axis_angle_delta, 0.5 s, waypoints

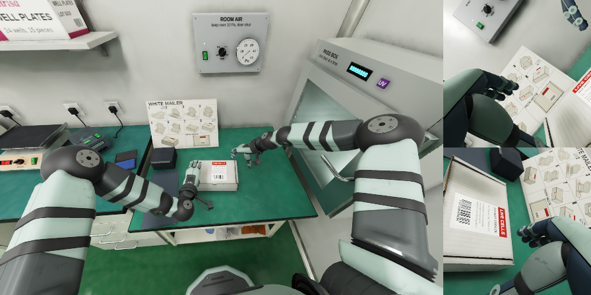R 558 -179 942, -4 5 -100, 73 68 0, 81, tips 12 -10 103, 18 89 104, 3 90 106, -10 90 102. L 521 25 943, 63 -11 -77, -74 19 -64, 81, tips 13 10 103, 18 -86 105, 3 -89 106, -11 -89 102. Base. Camera 135 -14 1492, 69 -12 -72, -17 -99 0

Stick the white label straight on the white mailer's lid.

right position: -2.3 -2.4 1.4; rotation: 0.01 0.00 -1.00 20.1; thumb: 0.0 0.0 0.0; index: 0.0 0.0 0.0; middle: 0.0 -0.1 0.0; ring: 0.0 -0.1 0.0
left position: 0.6 0.9 0.7; gripper: 8.0; thumb: 0.0 0.0 0.0; index: 0.0 -0.3 -0.1; middle: 0.0 0.0 0.0; ring: 0.0 -0.1 0.0
base: 0.0 0.0 0.0
